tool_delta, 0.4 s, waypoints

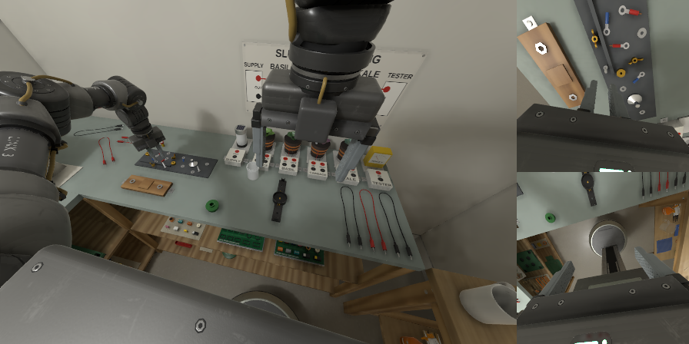R 63 188 181, 0 100 0, 97 0 -25, 110. L -441 524 556, 1 100 -1, 71 0 70, 22. Base. Camera 619, 0 75 66, 100 0 0

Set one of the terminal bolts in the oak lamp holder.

R499501500 L515505513500501500500 B500500500
